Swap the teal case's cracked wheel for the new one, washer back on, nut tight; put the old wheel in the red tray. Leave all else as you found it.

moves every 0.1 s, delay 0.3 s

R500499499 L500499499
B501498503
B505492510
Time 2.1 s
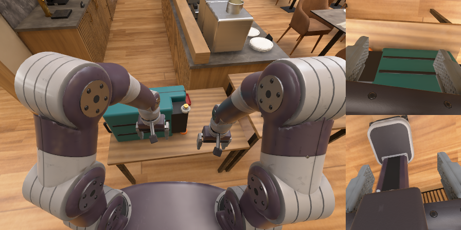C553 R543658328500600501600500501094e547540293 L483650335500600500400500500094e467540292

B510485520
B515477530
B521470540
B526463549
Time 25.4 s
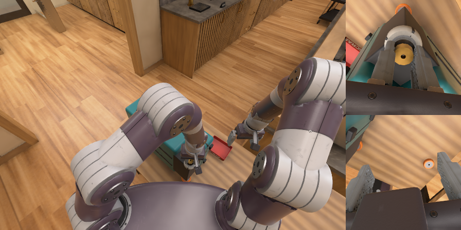C553 R580666336500600500600500501094e566549303 L523681320501600500400501496026e499562300

L499499500501443500500
L499499499500443501500
L499499499501443501500
L499499499501443500500
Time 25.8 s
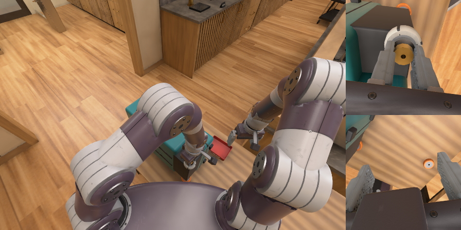C553 R580666336500600500600500501094e566549303 L523681320501600500435500424026e499562300

L499499499500447500500
L499499499500466500500
hold
hold
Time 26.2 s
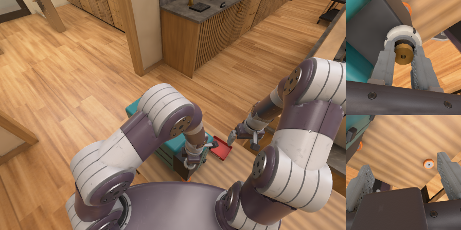C553 R580666336500600500600500501094e566549303 L523681320500600500512500401026e499562300

hold
L499499499501500500510
L499499499500500500509
L499499499500500500500
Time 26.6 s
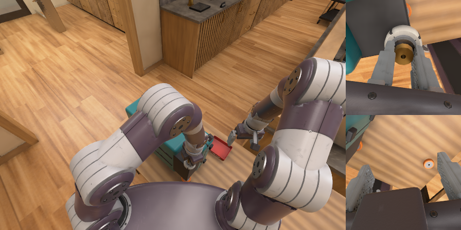C553 R580666336500600500600500501094e566549303 L523681320500600500540500408026e499562300

hold
L498499499500512500500
L498499499500534500500
L499500499500551500500
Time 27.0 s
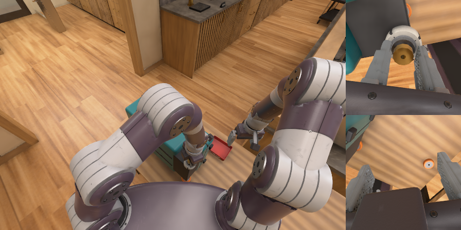C553 R580666336500600500600500501094e566549303 L523681320500600500540500409035e499562300

L499500499500556500500
L499499499500557499500
L499499499500557499500
L499499499500557500500
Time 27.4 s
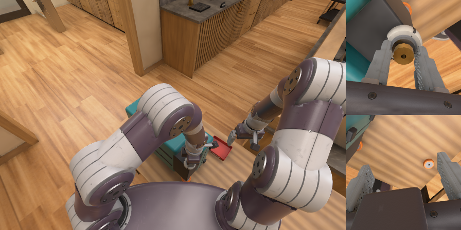C553 R580666336500600500600500501094e566549303 L523681320500600500490500401035e499562300

L499499499500557500500
L499499499499557500500
L499499499499556500500
L499499499500556500500
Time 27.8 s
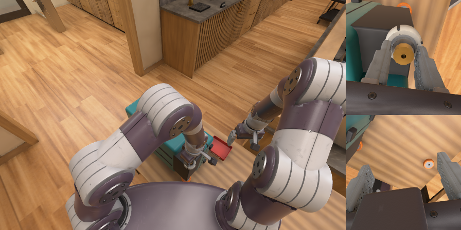C553 R580666336500600500600500501094e566549303 L523681320500600501420501440035e499562300

L499499499500557500500
L499499499500557500500
L499499499500557500500
L499500499500557500500
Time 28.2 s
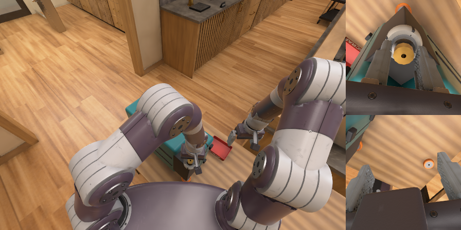C553 R580666336500600500600500501094e566549303 L523681320500600500402500517035e498562300

L499500499499557500500
L499499499499557500500
L499499499500556499500
L499499499500556499500
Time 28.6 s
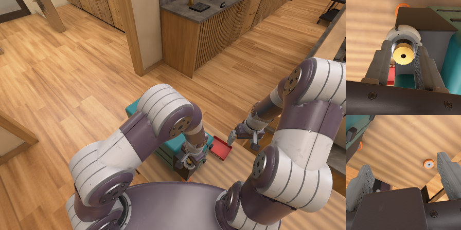C553 R580666336500600500600500501094e566549303 L523681320500600500446500584035e499562300

L499499499500557500500
L499499499500557500500
L499500499500557500500
L498500499500557500500
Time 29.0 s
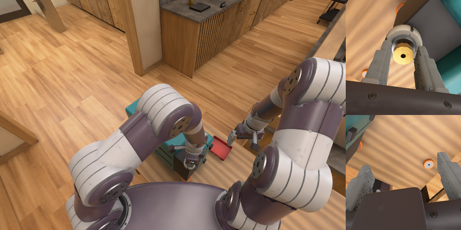C553 R580666336500600500600500501094e566549303 L523681320500600499525501597035e498562300

L498499499500557500500
L499499499500557499500
L499499499500556499500
L499499499500556500500
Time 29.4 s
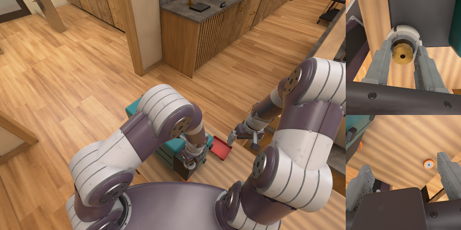C553 R580666336500600500600500501094e566549303 L523681320499600500588501547035e499562300

L499499499500557500500
L499499499500545500500
L499499499500523500500
hold
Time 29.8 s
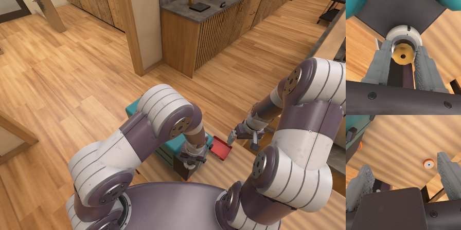C553 R580666336500600500600500501094e566549303 L523681320499600500595501468035e499562299

hold
L499500499500499499465
hold
hold
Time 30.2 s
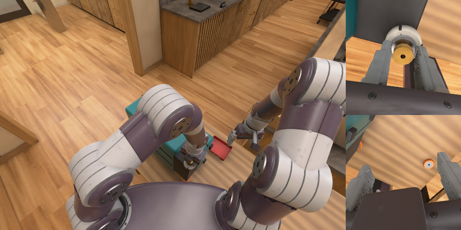C553 R580666336500600500600500501094e566549303 L523681320499600501580501440035e499562299

hold
L499499499500488500500
L499499499500466500500
L499499499500449500500
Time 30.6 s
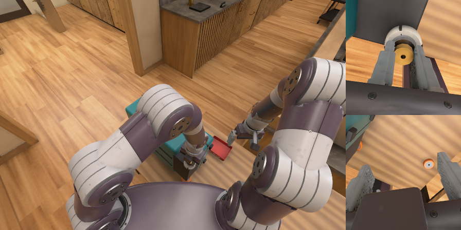C553 R580666336500600500600500501094e566549303 L523681320500600500581500441026e499562299

L499499499500444500500
L499499499500443500500
L499499498500443500500
L499499498500443500500
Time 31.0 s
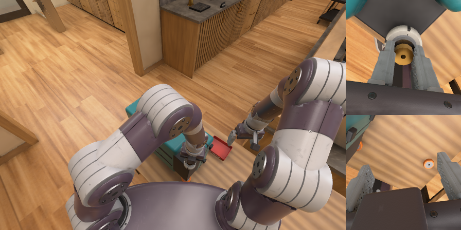C553 R580666336500600500600500501094e566549303 L523681320500600500599500489026e498562299

L499499498500443501500
L500499499500443501500
L500499499500443500500
L500499499500443500500
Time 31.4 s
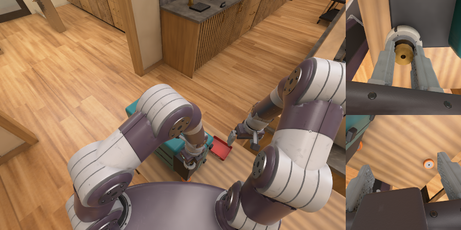C553 R580666336500600500600500501094e566549303 L523681320500600500576500565026e498562299

L500499499500443500500
L500499499500443500500
L500499499500444500500
L500499499500444500500
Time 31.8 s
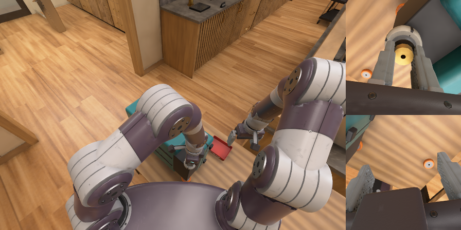C553 R580666336500600500600500501094e566549303 L523681320500600500503500600026e498562300

L500499499500443500500
L500499500500443501500
L500499500500443501500
L500499500501443500500
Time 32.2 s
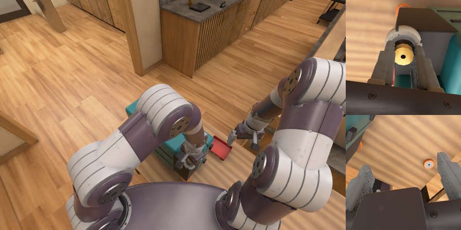C553 R580666336500600500600500501094e566549303 L523681320500600500430501571026e498562300

L500499500501443500500
L499499500501443500500
L499499500501443500500
L499499500501443501500
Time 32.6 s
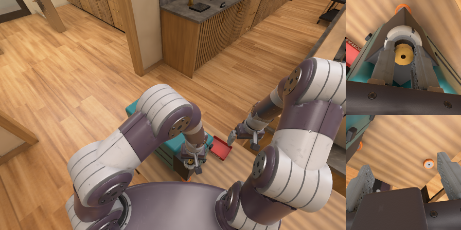C553 R580666336500600500600500501094e566549303 L523681320500600499400500496026e498562300

L499499500501443501500
L499499500501444500500
L499499500500444500500
L499499499500443500500
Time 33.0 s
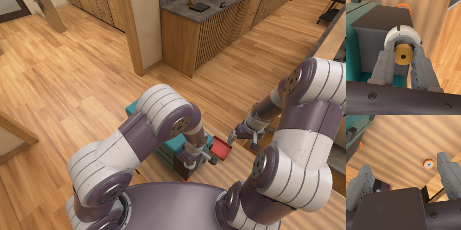C553 R580666336500600500600500501094e566549303 L523681320500600500435500424026e498562300

L499499499501443500500
L499499499501455500500
L499499499500477500500
hold
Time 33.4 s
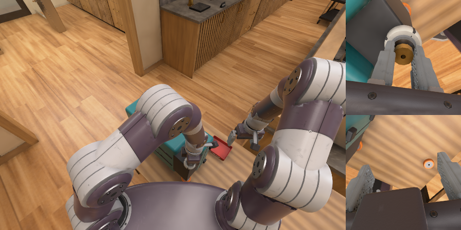C553 R580666336500600500600500501094e566549303 L523681320500600500511500401026e498562299

hold
L499499499500500500510
L499499499500500500509
hold
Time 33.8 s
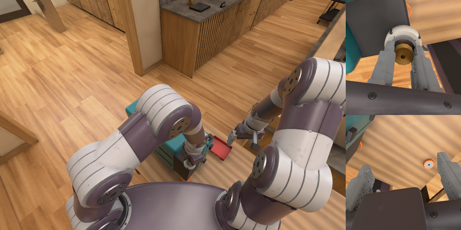C553 R580666336500600500600500501094e566549303 L523681320500600500541500409026e498562299

hold
L498500499501504500500
L498500499500523500500
L499499499500543500500
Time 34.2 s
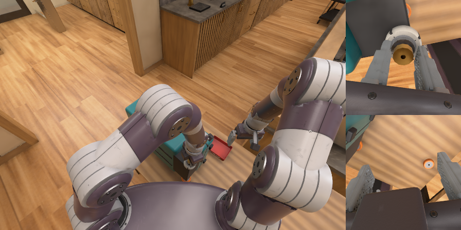C553 R580666336500600500600500501094e566549303 L523681320500600500541500409035e498562299

L499499499500553500500
L499499499500555500500
L499499499500556500500
L499499499500556500500
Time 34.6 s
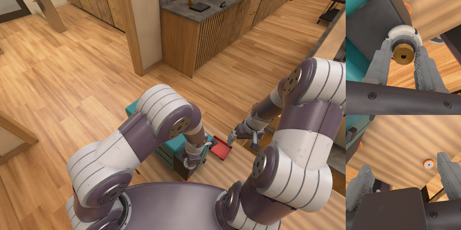C553 R580666336500600500600500501094e566549303 L523681320500600500501500400035e498562299

L499499499499556500500
L499499499499555500500
L499500499500555499500
L499500499500556499500
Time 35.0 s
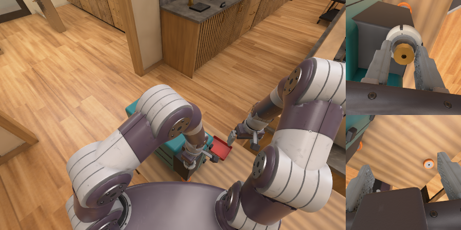C553 R580666336500600500600500501094e566549303 L523681320500600500428500430035e498562299

L499499499500556500500
L499499499500555500500
L499499499500555500500
L498499499499556500500
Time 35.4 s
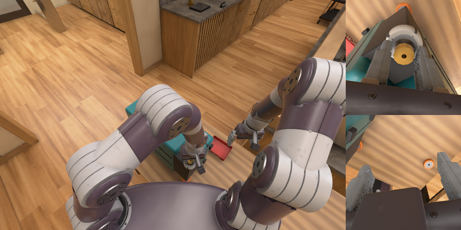C553 R580666336500600500600500501094e566549303 L523681320501600500400501504035e498562299

L498499499500556500500
L499499499500555500500
L499499498500555500500
L499500499500556500500
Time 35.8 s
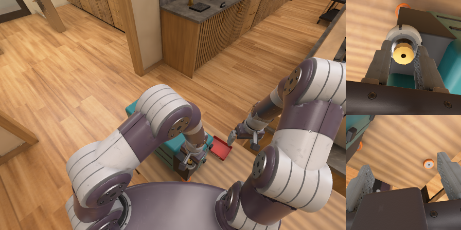C553 R580666336500600500600500501094e566549303 L523681320500600499433501574035e498562299

L499500499500556500500
L499499499500555500500
L499499499500555500500
L499499499500556500500
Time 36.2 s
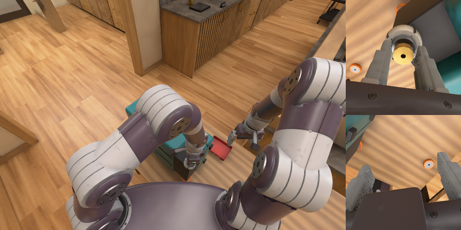C553 R580666336500600500600500501094e566549303 L523681320500600500507500600035e498562299

L499499499500556500500
L499499499500556499500
L499499499499555499500
L498499499500552500500
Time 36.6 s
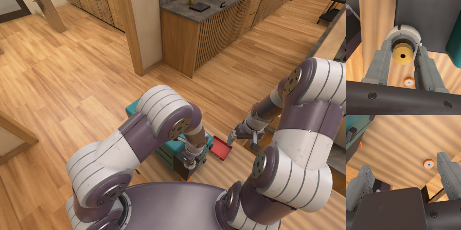C553 R580666336500600500600500501094e566549303 L523681320499600500577501564035e498562299

L499499499500533500500
L499500499500513500500
hold
L499499499500500500465
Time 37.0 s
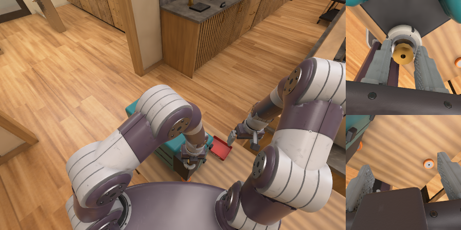C553 R580666336500600500600500501094e566549303 L523681320499600500600501494035e498562299

hold
hold
L499499499
L499499499500496500500
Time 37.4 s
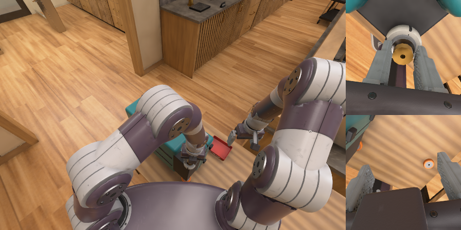C553 R580666336500600500600500501094e566549303 L523681320499600500599501489026e498562299

L499499499501477500500
L499499499501457500500
L499499499500447500500
L499499499500445500500
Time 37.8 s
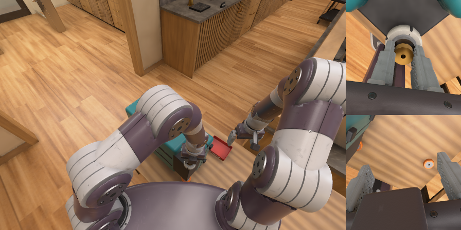C553 R580666336500600500600500501094e566549303 L523681320499600500600501494026e498562299

L499499499501444500500
L499499499501444500500
L499499499500444500500
L499499499500444500500
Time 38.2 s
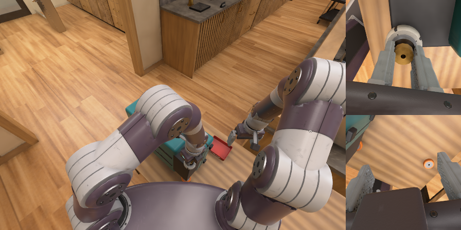C553 R580666336500600500600500501094e566549303 L523681320500600500577500564026e498562299

L499499499500444500500
L499499499500445500500
L499499499500445501500
L499499499500444501500
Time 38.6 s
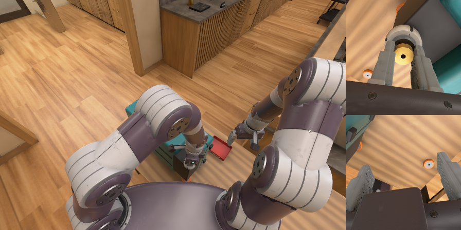C553 R580666336500600500600500501094e566549303 L523681320500600500506500600026e498562299

L499499499501444500500
L499499499501444500500
L499499499500445500500
L499499499500445500500
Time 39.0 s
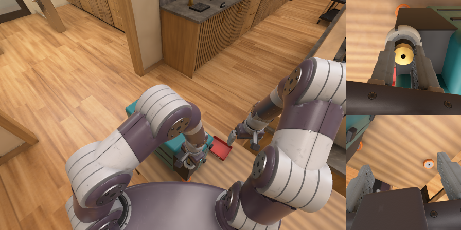C553 R580666336500600500600500501094e566549303 L523681320500600499432500574026e498562299

L499499499501444500500
L499499499501444500500
L499499499500444501500
L499499499500444500500
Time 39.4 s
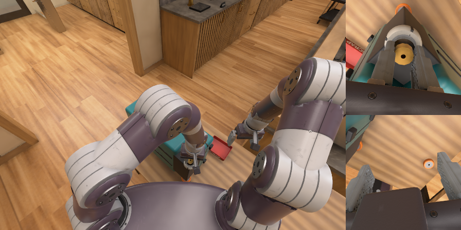C553 R580666336500600500600500501094e566549303 L523681320501600500400501502026e498562299

L499499499500445500500
L499499499500445501500
L499499499500444501500
L499499499501444500500
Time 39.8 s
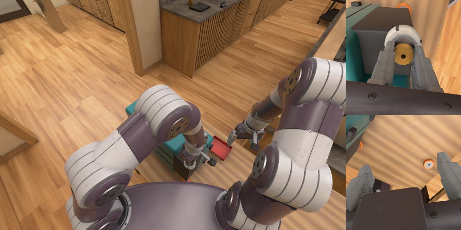C553 R580666336500600500600500501094e566549303 L523681320501600500429500429026e498562299

L499499499501444500500
L499499499500448500500
L499498499500467500500
L499496499500487500500
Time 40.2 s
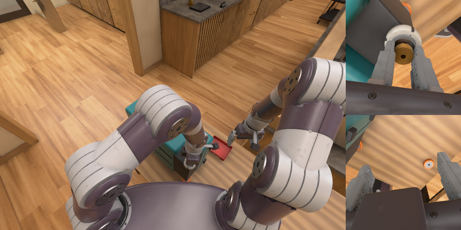C553 R580666336500600500600500501094e566549303 L523681320500600500502500400026e498562299

L499495499
L499495499
hold
hold
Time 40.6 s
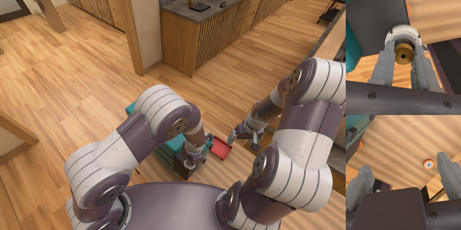C553 R580666336500600500600500501094e566549303 L523680320500600500541500409026e497561299

hold
L498491499
R497499498500500500497 L497484501
R491500496 L492481509
R483502494500500500494 L484484518
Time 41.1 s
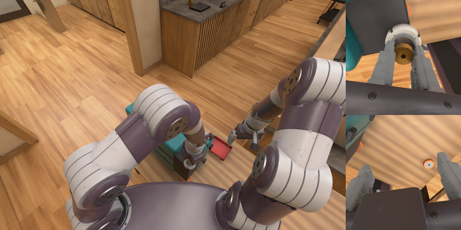C553 R580666336500600500600500501094e566549303 L523679320500600500541500409026e497561298

R472504492 L475490530
R462505489500500500492 L469496538
R454507486 L465499541
R449508484500500500491 L464499541
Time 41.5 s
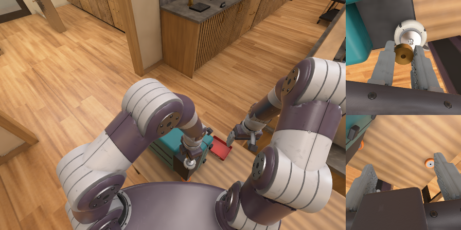C553 R577667335500600500600500501085e564549303 L520672324501600500541500409026e492557299

R447508483 L463498540
R447508483500500501492 L461499538
R447508483 L460499536
R448508484500500501495 L458500535
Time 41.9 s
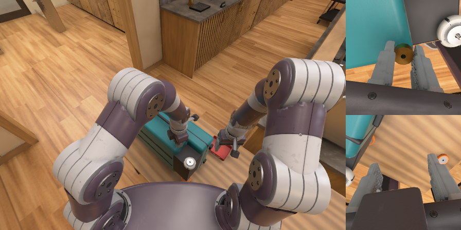C553 R559670330501600500600499500068e555548303 L507671340501600499541499409026e484557307

R453508485 L458499535
R459507487500500501497 L458499533
R469505490 L462500529
R479503492 L467500525
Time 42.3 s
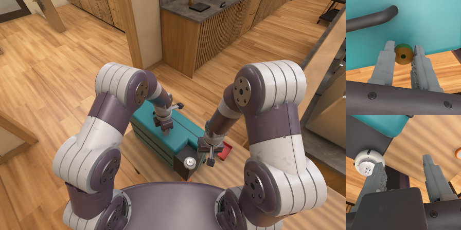C553 R538674324501600500600499500055e541550303 L491671356501600499541499409026e475560315

R489501495 L476499519
L485499512
L493499506
hold
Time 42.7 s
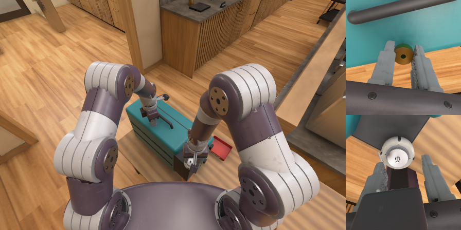C553 R525676319501600500600499500052e532552302 L475671368501600500541499409026e467563322

hold
hold
hold
hold
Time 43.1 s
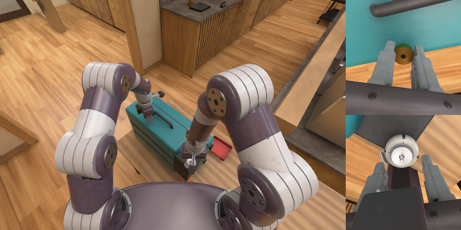C553 R523676319500600500600500500052e531552302 L471671372500600500540500409026e464564323

R501500499 L501499499
hold
L501499498
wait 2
R500504500500500500497
